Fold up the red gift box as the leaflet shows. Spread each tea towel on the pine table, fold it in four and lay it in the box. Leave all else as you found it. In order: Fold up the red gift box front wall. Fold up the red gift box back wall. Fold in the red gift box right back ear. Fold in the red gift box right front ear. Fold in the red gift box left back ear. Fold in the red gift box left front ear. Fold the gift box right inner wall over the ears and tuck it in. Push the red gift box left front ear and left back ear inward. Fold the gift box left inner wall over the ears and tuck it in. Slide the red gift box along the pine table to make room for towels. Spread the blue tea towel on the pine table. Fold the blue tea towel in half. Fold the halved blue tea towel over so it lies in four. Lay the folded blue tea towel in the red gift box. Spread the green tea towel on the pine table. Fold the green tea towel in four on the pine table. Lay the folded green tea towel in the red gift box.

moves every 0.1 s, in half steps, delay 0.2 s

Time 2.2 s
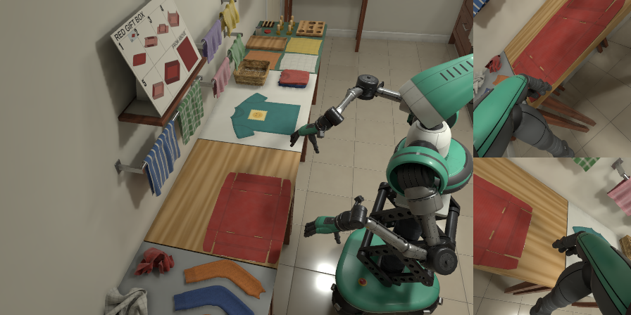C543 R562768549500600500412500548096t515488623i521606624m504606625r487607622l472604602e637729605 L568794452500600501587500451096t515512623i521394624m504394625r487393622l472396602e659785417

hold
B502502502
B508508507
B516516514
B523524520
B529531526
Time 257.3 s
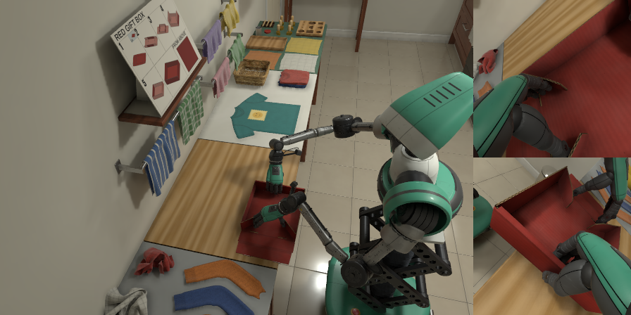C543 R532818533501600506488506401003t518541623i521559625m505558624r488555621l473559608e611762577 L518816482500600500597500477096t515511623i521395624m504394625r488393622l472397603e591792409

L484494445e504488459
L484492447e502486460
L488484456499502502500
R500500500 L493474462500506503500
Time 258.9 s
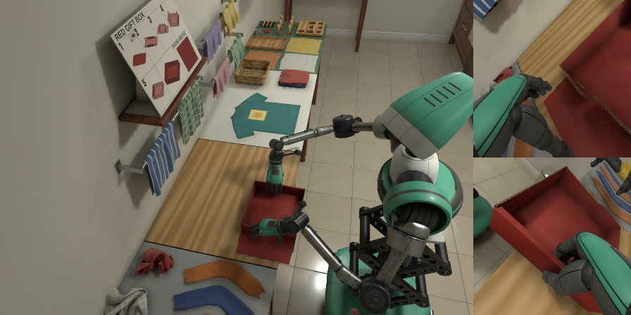C543 R532818533501600506488506401003t518541623i521559625m505558624r488555621l473559608e611762577 L516801456491599505586510450096t515512623i521395624m504394625r488393622l472397603e597783384

hold
L500500500500502500500
L500500500
hold
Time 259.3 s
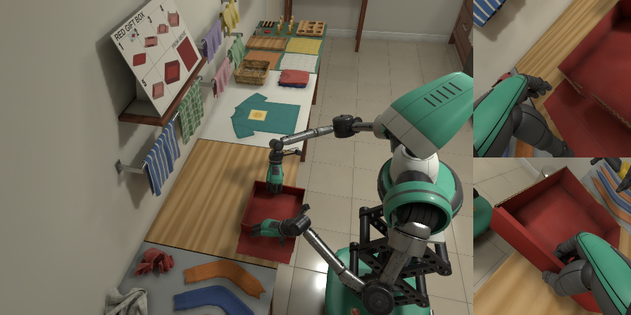C543 R532818533501600506488507401003t518541623i521559625m505558624r488555621l473559608e611762577 L516800456490599506584512447096t515512623i521395624m504394625r488393622l472397603e597783382

hold
hold
hold
hold
hold
hold
hold
hold
hold
hold
hold
Rt499534480i499472486
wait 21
Rt499528486i500478490m500493497 L503500497502504501500t500494501i500506501m500502500r500502500l500502501
Rt499511496i500491497m500497499r500499500 L504500495503508503500t500489501i500512501m500508500r500508500l500506503
Rt500499500i499500500m500501500r500501500 L505498491505514504500t500485501i500516501m500512500r500512500l500510505
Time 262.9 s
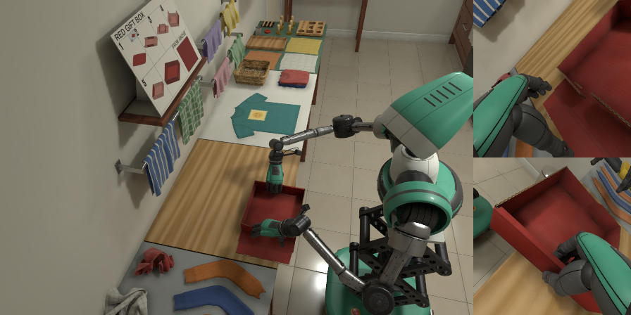C543 R532818533502600506488507401003t518541623i520559625m505558624r488555621l473559608e611762577 L516800456490599506583512446096t515511623i521395624m504394625r488393622l472397603e598782382

Ri498501500l500502500 L506498490505516504500t500488500i500513500m500512500r500511500l500511504
Rt499499500i499502500m500502500r500502500l500503500 L507500488506518505500t500488500i500513500m500512500r500511500l500512502
Rt499499500i499502500m500502500r500503500l500503500 L507502488506520505500t500488500i500511500m500512500r500511500l500508501
R502494501500502500500t499495500i499505500m500505500r500506500l500505500 L507500488506522505500t500493500i500506500m500512500r500511500l500505500
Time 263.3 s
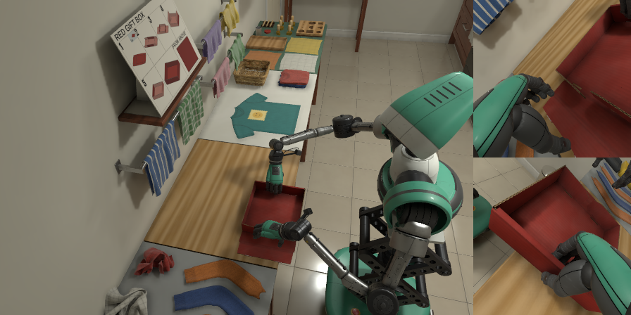C543 R532818533502600506488507401007t518538624i520561626m504559625r488556621l473560608e611762577 L518800454488599510577516439071t515496624i521412625m504407625r488406622l473410609e601781377

R500488503497506500500t498486500i500510499m500511500r500510500l500511501 L507500488506522505500t500495500i500504500m500505500r500510500l500504500
R500476503497508500500t498481500i501514499m500516500r500517501l500513501 L507502488506522505500t500497500m500505500r500505500
R502466501497510500500t498480501i501517500m500517501r500519501l499518500 L507500488506520505500t500496500i500503500m500501500r500504500
R499452502499510502500t499483500i501515500m500516500l500516500 L507500488506520505500t501484498i500509499m500505499
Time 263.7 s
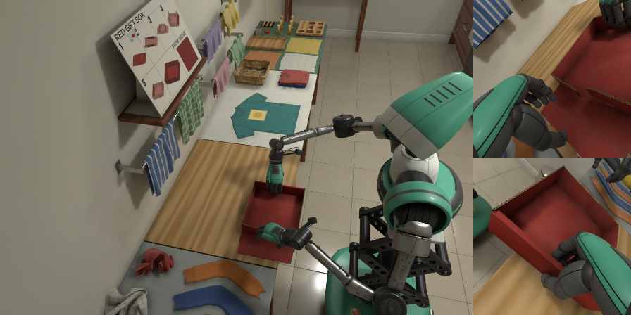C543 R532817533502600505485506401023t517530624i519568625m504567625r488564621l473569609e612762578 L519800452486598517566522428052t515486624i521421625m504418625r488419622l473418609e604778373

R499450502499510502500i501508500m500509500r500511500e506480518 L507500488506522505500t500498500i500502500m500501500
R498458499497512500500 L507502485506522505500t500503500i500497500m500501500
R497470497497514500500t500498500 L507502485506520505500
R496478492497516500500 L507502488507520504500
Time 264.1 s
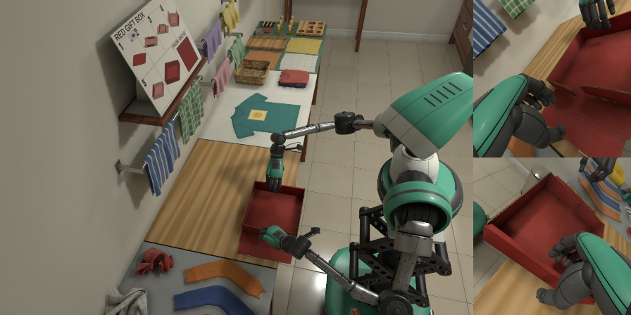C543 R532807533501600504478504403059t515510624i521585625m504585625r488583622l473587609e613759581 L521800450485596523553528420039t515478624i521426625m504422625r488421622l473419609e606776370

R495484488497516500500 L507502488509522502500
R493488484496516502500 L507504488509522502500
R493492481497518503500 L507506485509520502500
R493496481499518502500 L507506485509520502500
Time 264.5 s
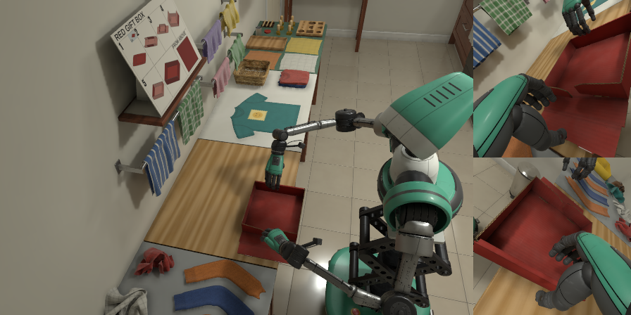C543 R531803531502600502467502406061t515509624i521584625m504585625r488585622l473587609e614758582 L522801447487594531539534414048t515484624i521422625m504421625r488422622l473419609e608777370

R492498478499516502500 L507508485509520502500
R491502477500516500500 L507510488510522501500
R491506474500516500500 L506510487510522501500
R489508473500516500500 L506512487509520502500
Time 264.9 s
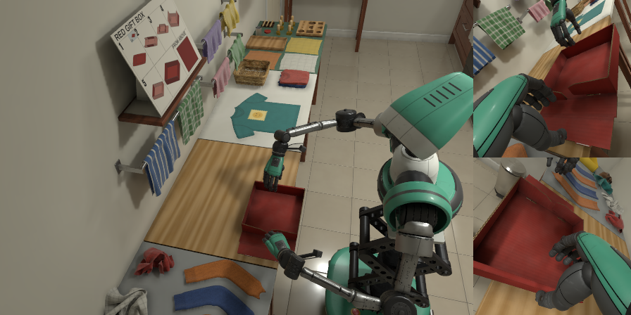C543 R529802527501600500455500410061t515509624i521584625m504585625r488585622l473587609e614759582 L524802445490592539525540412048t515484624i521422625m504421625r488422622l473419609e608779372

R489510473500516500500 L507514488509520502500
R491512474500518500500 L509514489509520502500
R492516475500518503500 L508516491509520502500
R492518478500516503500 L508520491510520501500
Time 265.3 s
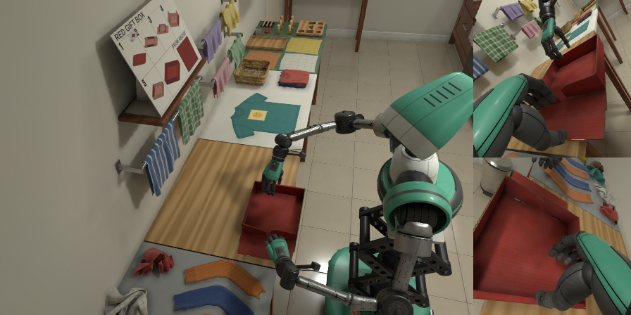C543 R527804521501600500445501417061t515509624i521584625m504585625r488585622l473587609e612760580 L525805442495588546511547412048t515484624i521422625m504421625r488422622l473419609e606781375

R495520481500516500500 L509526492510520501500
R496528483500516500500e497504495 L509538492511520499500
R496536486500514500500 L508546494510518498500
R498540490500512500500 L507548498507514498500
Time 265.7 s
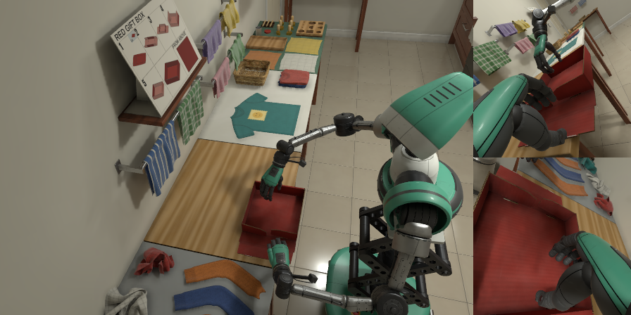C543 R526808517501600500435501424061t515509624i521584625m504585625r488585622l473587609e612762579 L527810441501585553498553415048t515484624i521422625m504421625r488422622l473419609e603783378

R498542493500510500500 L504544501503508500500
R500536494502508501500 L502536504
R500524497502506501500 L502528504
R501512498 L502516501500500500500
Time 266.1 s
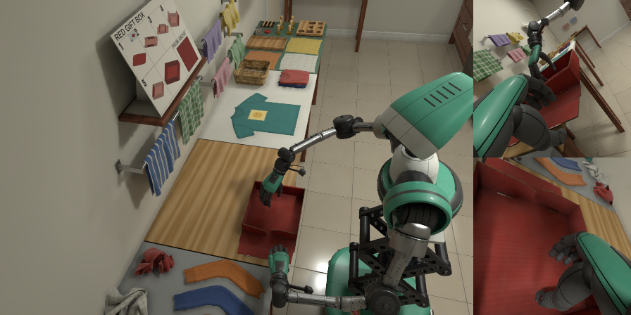C543 R525817515501600500429501430060t515509624i521584625m504585625r488585622l473587609e612765577 L529819440507582557491557419048t515484624i521422625m504421625r488422622l473419609e601785383

L502506501
hold
hold
R500502500
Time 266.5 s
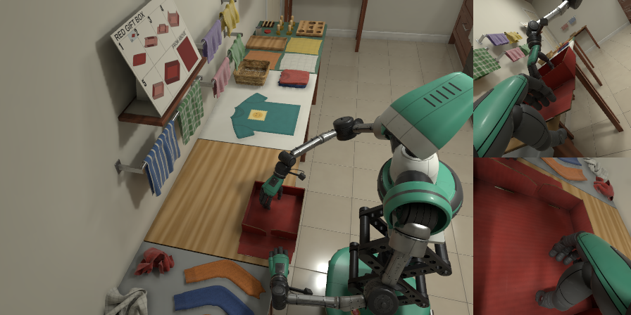C543 R525819514501600500427501431061t515509624i521584625m504585625r488585622l473587609e612765577 L529822441507582557491557419048t515484624i521422625m504421625r488422622l473419609e601786384

R500506500
R500512500m499500501
R502518501
R502522501i500501501
R503526503
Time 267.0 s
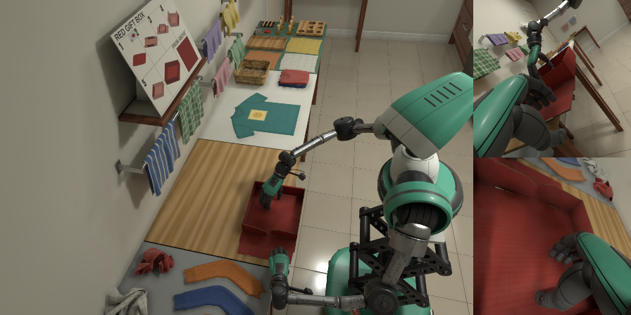C543 R525819514500600500427499431059t515509624i521583625m504583625r488585622l473587609e613766576 L529822441506582557491557419048t515484624i521422625m504421625r488422622l473419609e601786384

R503528503i501502501m500502501
R503530503i501503500m500503501
R503532503
Ri501504500m500504501
Ri501505501
Rm500505502
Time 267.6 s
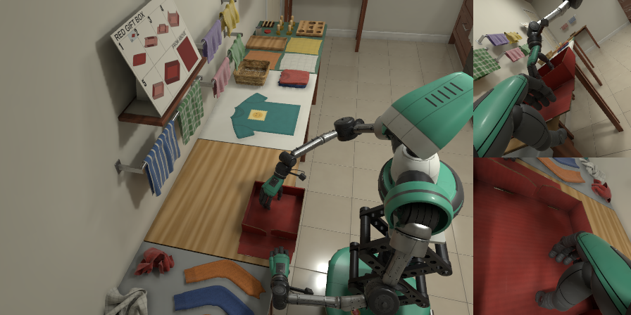C543 R524820514499600499427498431059t515508624i521582625m504582625r488585622l473587609e613766576 L529822441506582557491557419048t515484624i521422625m504421625r488422622l473419609e601786384

Rt500502501
Ri501506501m499506502
R503534503m499506501 L498502506
Ri501506500 L500502513
Rt499501500i501507500m499506501 L502502520500498500500
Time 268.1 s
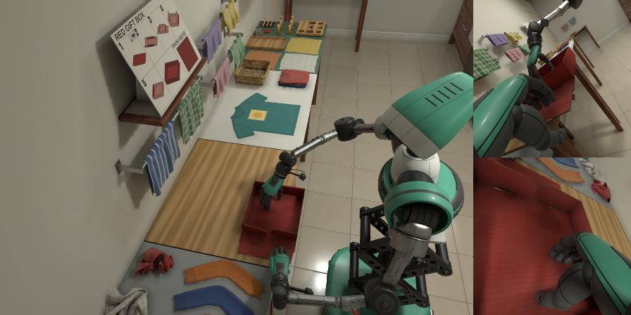C543 R524819514499600499427498431059t515509625i521583626m504583625r488585622l473587609e613766576 L529822441506582557491557419048t515484624i521422625m504421625r488422622l473419609e601786384

R503532503 L503502524500496500500
Ri501508500 L505502528
Rm500505501 L505500531
L504496527500498500500
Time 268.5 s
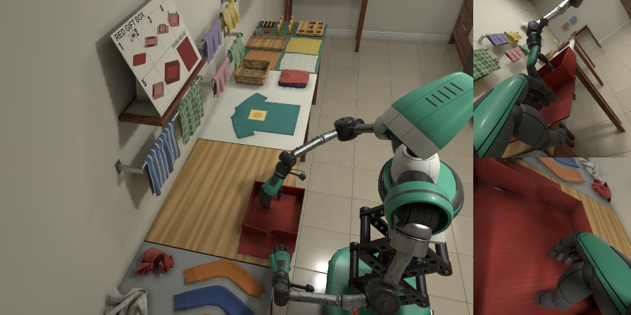C543 R525819514499600499427498431059t515509625i521583626m504584625r488585622l473587609e613766576 L531822445505582557492557418048t515484624i521422625m504421625r488422622l473419609e603787384

L502492520
Ri501508500 L498482512
Ri501509499 L498474506
L496468505t501495500e495490488
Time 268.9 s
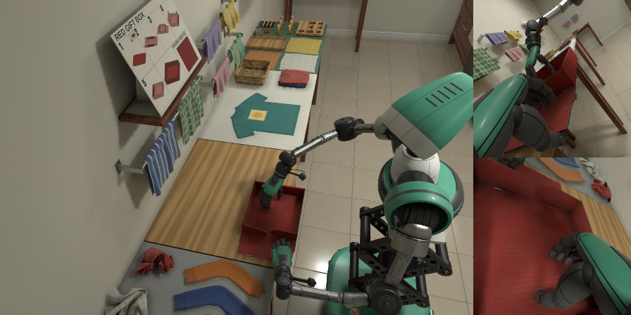C543 R524819514499600499427498431059t515509625i521583626m504585625r488585622l473587609e613766576 L532821450504582557493557418052t514488624i521422625m504421625r488422622l473419609e604788384

R503532500i500509499 L496468505501502498500
Ri499502500m500503501 L495468506t501495500
Rt500508500i499494501m500500501 L495470509498502499500
Rt501515499i499489501m500498501 L493472512497504500500t500496500
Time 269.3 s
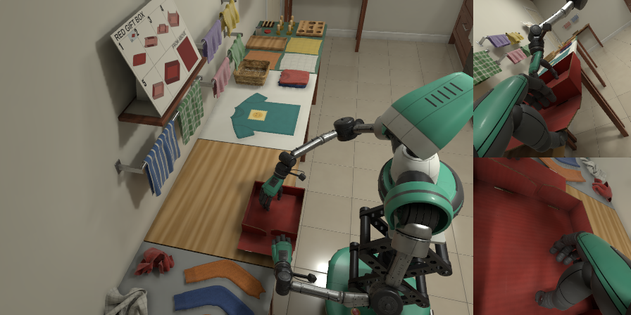C543 R524820514499600500427499431065t515508624i522592625m504583624r488585622l473587609e612766576 L532814450505582557492557419049t515486624i521422625m504421625r488422622l473419609e603786382

Rt501523497i499484500m501495500 L490474515497504500500
Rt502526497i500483500 L486474517497504500500
R505532504t501521498 L483476520496504499500
R505532507t501505500i500487500m500500501 L482478521494506500500t499496500
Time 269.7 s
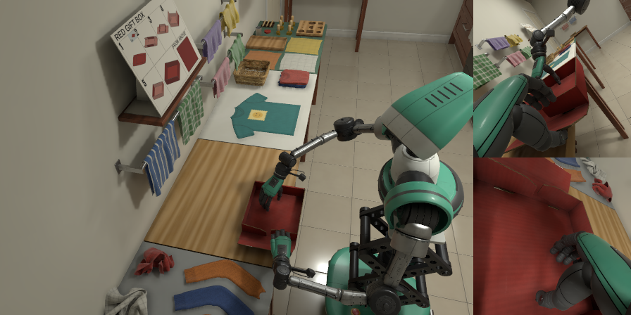C543 R524819514499600500427499431055t515516624i521589625m504581625r488585622l473587609e612766576 L531808453506583556490556418049t516485624i521422625m504421625r488422622l473419609e600785383

R508534509t499492501i500491500m500503500 L483478523494506500500
Rt499487502i500493501m500504501 L482480524494504500500
Rt499485502i500494500 L481482526493504502500
R508534509t499485502i501495500m500504501 L481484526493506502500t498495499
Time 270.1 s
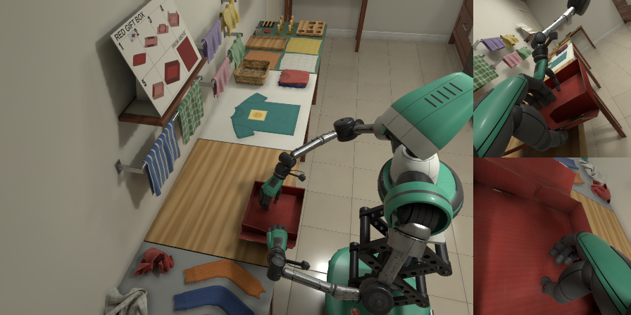C543 R524820513498600498427497431038t516530622i520586625m504579624r488585622l473587609e613766576 L528803456508585552487553416049t516486625i521422625m504421625r488422622l473419609e594783385

R508536509t499485502i501496500 L482484527493506502500
Rt499485502 L481486529493504502500
Rt499485502i500497501 L481488529492504501500
L481488529492506501500
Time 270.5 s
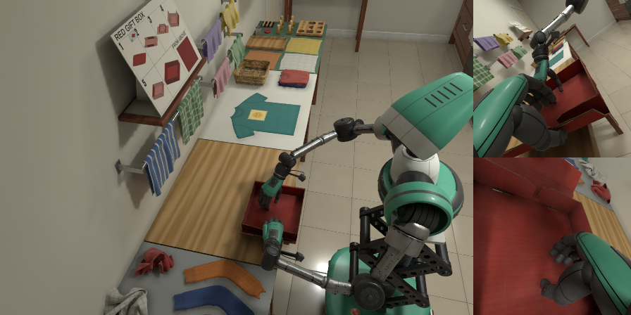C543 R524820513498600498427497431042t516526622i521586625m505580624r488585622l473587609e612766576 L525800461509587548483549414048t515484624i521422625m504421625r488422622l473419609e588781389

L483488530492506501500
Rt499486502 L484490531492504501500
L486492532490504502500
L486494532492504504500
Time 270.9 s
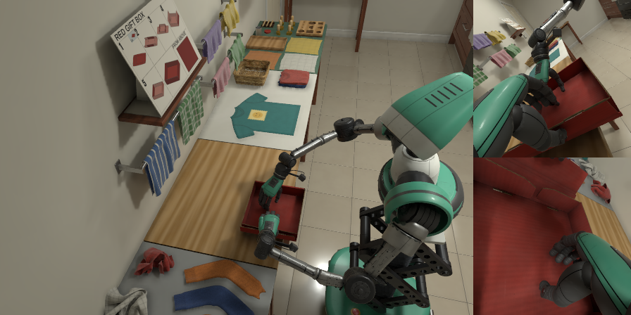C543 R524820513498600498427497431046t516523623i521587625m504581625r488585622l473587609e613766576 L522797467510590542480543412048t515484624i521422625m504421625r488422622l473419609e582779394

L487494534492504504500
L490494536490502502500t498497500
L493496536490502502500
L495498530493500502500t498498500
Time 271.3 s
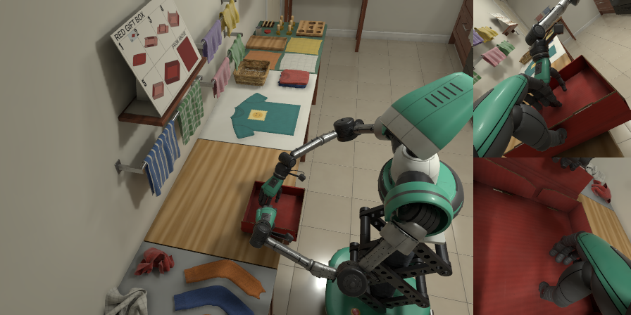C543 R524820513498600499427498431047t516522623i520587625m504582625r488585622l473587609e612766576 L520796473510593535476537410047t515484624i521422625m504421625r488422622l473419609e577777399

L498498527496500502500t499498500
L499500523496500502500
Ri501497500 L500500518
hold
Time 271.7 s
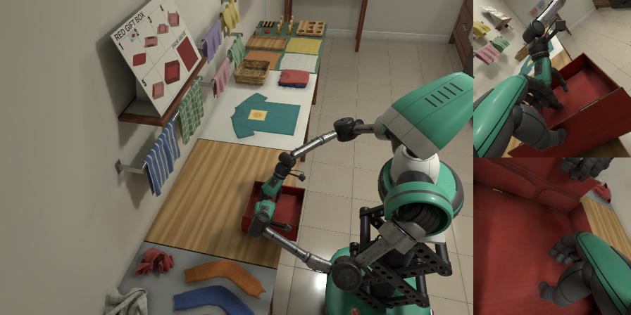C543 R524820513498600499427498431047t516522623i520587625m504582625r488585622l473587609e612766576 L519795478508595531475532408048t514484624i521422625m504421625r488422622l473419609e575776402

hold
hold
L495504493501500498500t501497500r500504500l500504500
L491506482504500498500t501491499i500504500m500502500r500505500l500505500
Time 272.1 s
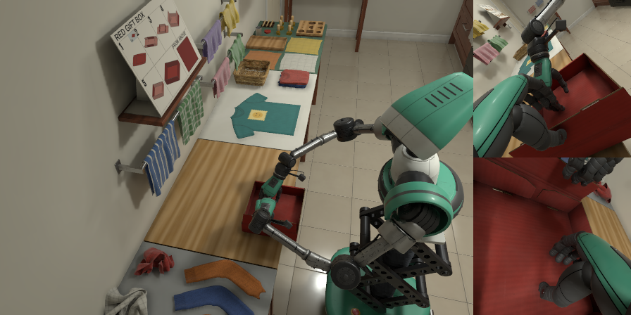C543 R524820513499600499427498431047t516522623i521587625m505582625r488585622l473587609e612766576 L520795480508595530475531408048t514485625i521422625m504421625r488422622l473419609e575776402

L489508473507500498500t501492499
L489508470508500496500t501493499m500503500r500503500l500503500
L487510466508500496500t500503500i500500501r500498500l500498500
L487510466511500496500t500505501i500499500m500501500
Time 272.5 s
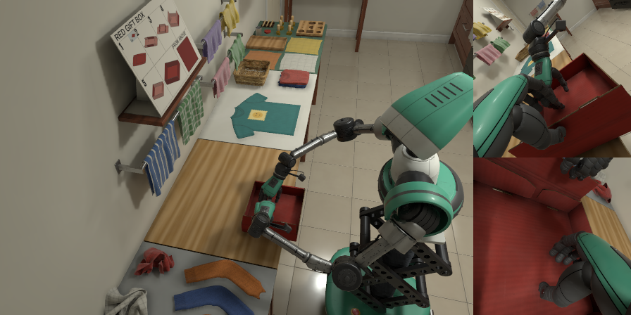C543 R524820513499600499427498431047t516522623i521587625m505582625r488585622l473587609e612766576 L518796475509594534475535409040t515479624i521425625m504423625r488426622l473424609e576776400

L489510467511500496500t500506501
L489514470511500496500
L489514473512500495500t501501500
L489514475514500496500
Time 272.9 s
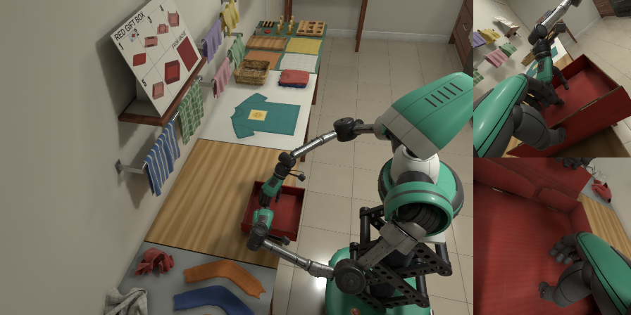C543 R524820513499600499427498431047t516522623i521587625m505582625r488585622l473587609e612766576 L517797468511591541476542413045t514484625i521424625m504424625r488424622l473422609e578777398

L489514475514500496500t501499500
L491512474512500495500t501498500
L488510471512500495500
L487508468511500496500t500498500
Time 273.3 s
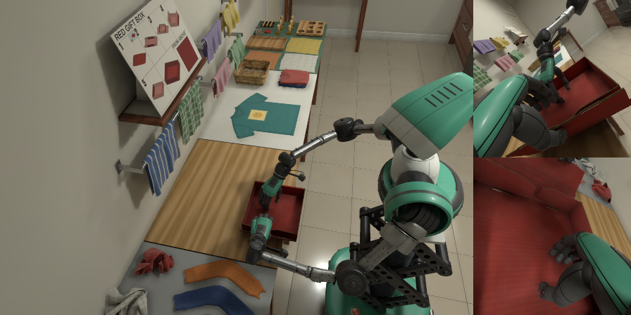C543 R524820513499600499427498431047t516522623i521587625m505582625r488585622l473587609e612766576 L515800462513585550478552417045t515485625i521424625m504424625r488424622l473422609e579778398

L487506466514500496500
L487506466514500496500
L487506466512500495500
L487508463511500496500
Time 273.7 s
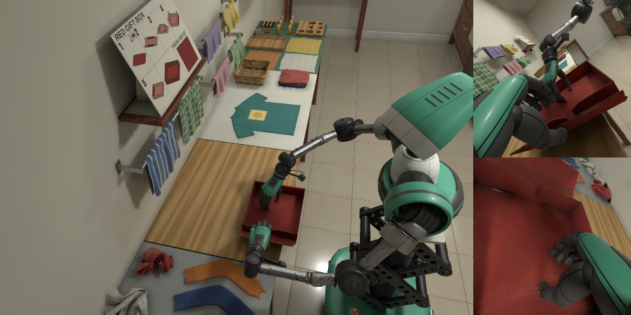C543 R524820513499600499427498431047t516522623i521587625m505582625r488585622l473587609e612766576 L513800455515580559479561423043t515483625i521424625m504424625r488424622l473422609e578777398

L487512463511500496500
L487516466511500496500
L488520474508502496500
L490524484504502498500
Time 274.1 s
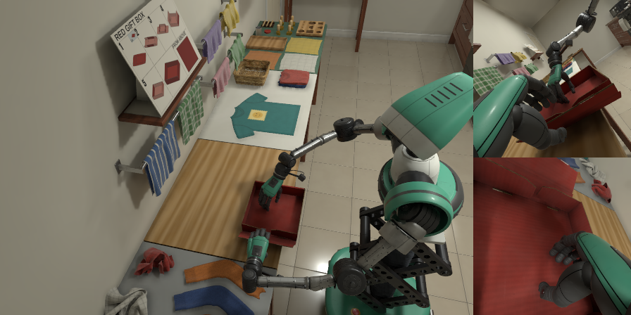C543 R524820513499600499427498431047t516522623i521587625m505582625r488585622l473587609e612766576 L511802447517574566481568429043t515483625i521424625m504424625r488424622l473422609e575775399

L494524492501500498500
L498520496
L498512499
hold
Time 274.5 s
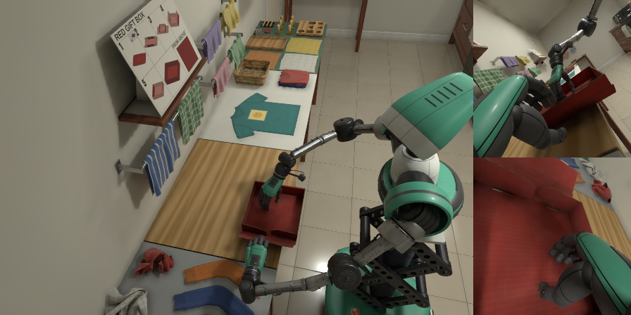C543 R524820513499600499427498431047t516522623i521587625m505582625r488585622l473587609e612766576 L510806444518571568482571432043t515483625i521424625m504424625r488424622l473422609e573772401

hold
L497502503500500500500
L497504503
L497510503
L496516505
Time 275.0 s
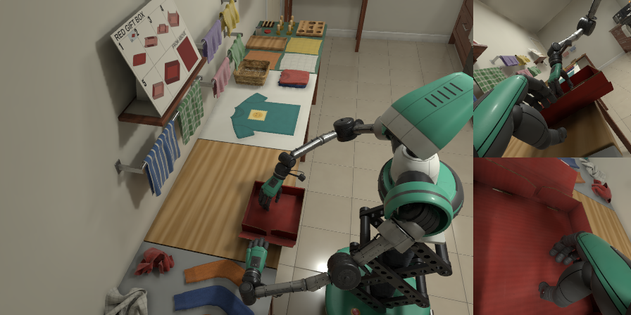C543 R524820513499600499427498431047t516522623i521587625m505582625r488585622l473587609e612766576 L510807444518571568482571432043t515483625i521424625m504424625r488424622l473422609e573772401

L498518509497500500500
L500516513
L503514518497500500500
L503510524
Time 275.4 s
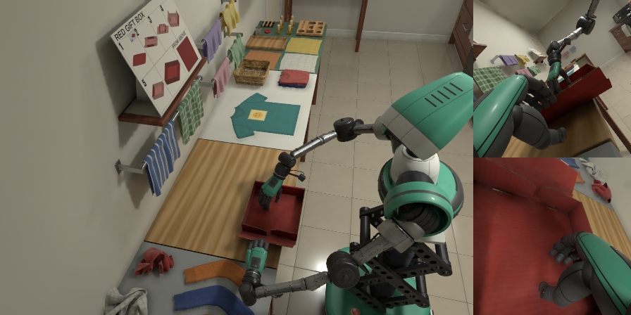C543 R524820513499600499427498431047t516522623i521587625m505582625r488585622l473587609e612766576 L510810445518571568482570431043t515483625i521424625m504424625r488424622l473422609e572773402

L504504527
L505504531
L505502531498500499500
L505498531e511512493
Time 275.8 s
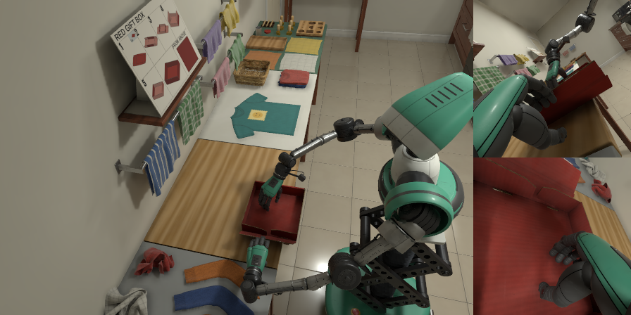C543 R524820513499600499427498431047t516522623i521586625m504581625r488585622l473587609e612766576 L511809448517571568481570432044t515483625i521424625m504422625r488424622l473422609e574775402

L505496531497502497500m500505500e510508495
L502484525
L503484524
L503486524
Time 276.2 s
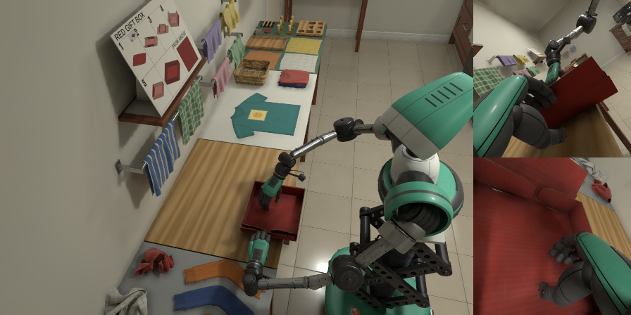C543 R524820513499600499427498431047t516522623i521587625m505582625r488585622l473587609e612766576 L513808454519571568481571432043t515483625i521424625m504426625r488424622l473422609e576777402

L504490527m500498501
L504490527
L504492527
L504494527m499498500
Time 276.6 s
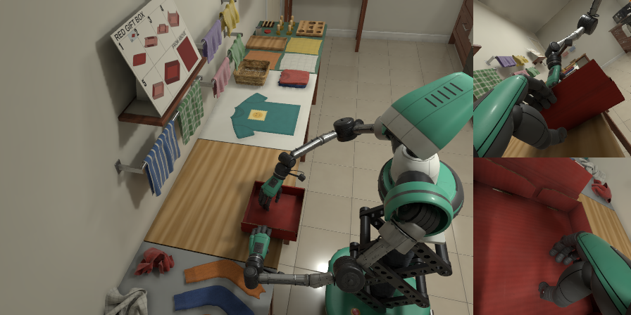C543 R524820513499600499427498431047t516522623i521587625m505582625r488585622l473587609e612766576 L514805458519571568481570431042t515482625i521424625m504426625r488424622l473422609e578779402

L504496529m499497500
L504498529
L504500529
L505502528m500498500
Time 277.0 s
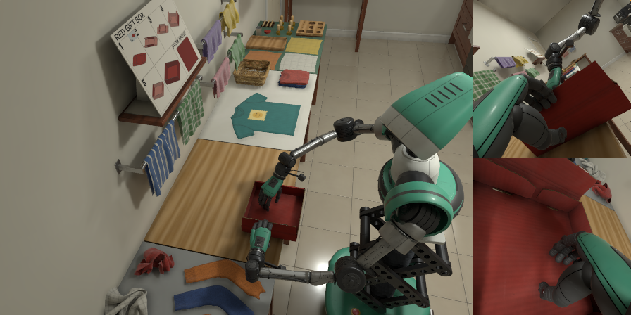C543 R524820513499600499427498431047t516522623i521587625m505582625r488585622l473587609e612766576 L516803464519571568481571432043t515482625i521424625m503425625r488424622l473422609e579781403

L507504529
L505506531
L505510531497500500500i500498501m501498501
L505512528494500500500i500496501m501497501
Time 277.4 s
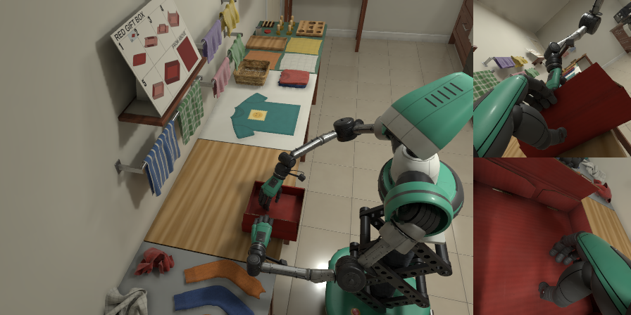C543 R524820513499600499427498431047t516522623i521586625m505581625r488585622l473587609e612766576 L517803469519571568481570432042t515482625i521427625m503425625r488424622l473422609e580782404

L503512524493500502500i500495501
L502510520490500502500i500494501
Li500494501m500497501
Li500495501
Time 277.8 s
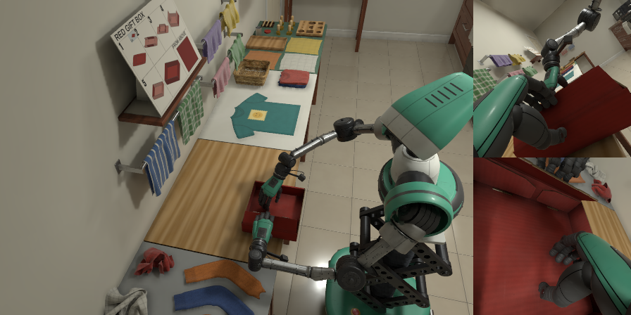C543 R524820513499600499427498431047t516522623i521586625m505581625r488585622l473587609e612766576 L518805473518573566481568429042t515482625i521427625m504424625r488424622l473422609e581783405

hold
hold
L499508507496500502500
L499508510490500502500
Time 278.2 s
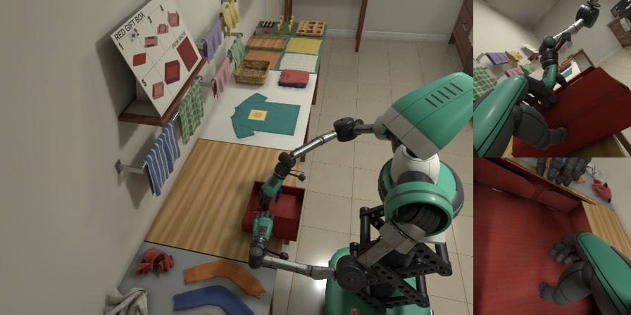C543 R524820513499600499427498431047t516522623i521586625m505581625r488585622l473587609e612766576 L518805474517575564481567428044t515482625i521423626m504423625r488424622l473422609e581783405

L499508510487500502500i500499500
L499508510490500502500m499498501
L499508510490500502500i500501500
L498508509489500501500i500502500m499498501
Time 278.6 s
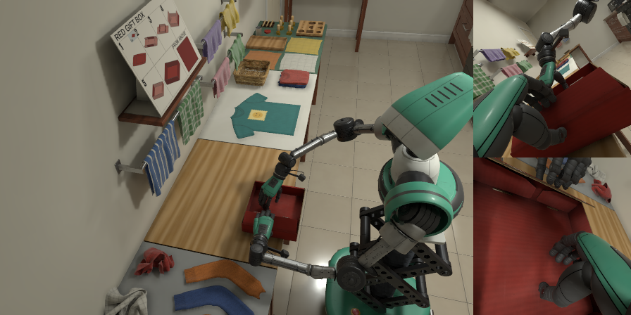C543 R524820513499600499427498431047t516522623i521586625m505581625r488585622l473587609e612766576 L519806475516579560479562424045t515482625i521422626m504424625r488424622l473422609e581783405

L499508507487500502500
L499508507489500504500
L499508507490500502500
L498506506489500501500
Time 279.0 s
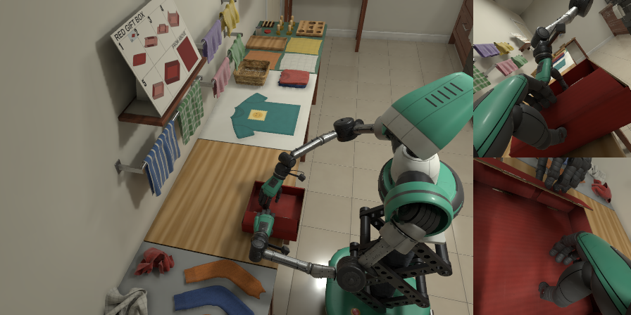C543 R524820513499600499427498431047t516522623i521586625m505581625r488585622l473587609e612766576 L519806476514583554478556420044t515482625i521423626m504424625r488424622l473422609e581783404

L498506506489500501500
L498508506490500502500e494492492
L498508506490500502500e494492492
L498508506489500501500
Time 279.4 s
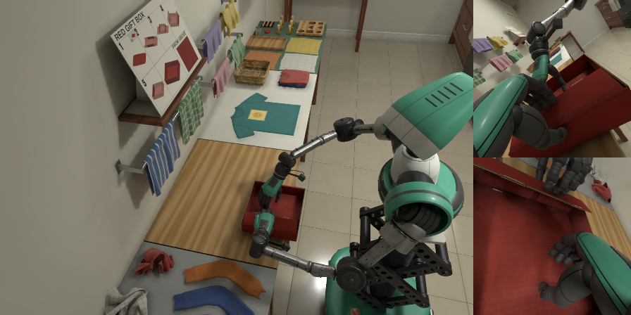C543 R524820513499600499427498431047t516522623i521587625m505582625r488585622l473587609e612766576 L519807476513586549478550417044t515483625i521423626m504424625r488424622l473422609e580782403

L498510506487500502500m500498501
L498508506489500504500i500501499
L498508506490500502500
L498510506489500501500
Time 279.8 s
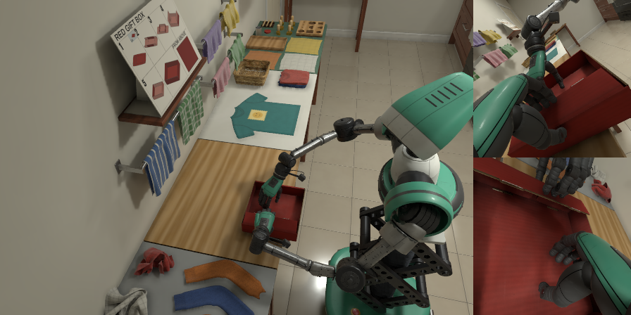C543 R524820513499600499427498431047t516522623i521587625m505582625r488585622l473587609e612766576 L519808476511590542477544413044t515483625i521424626m504424625r488424622l473422609e579781402

L498510506489500501500t499499499
L498510506490502502500
L497512503490502502500
L497514503489500501500
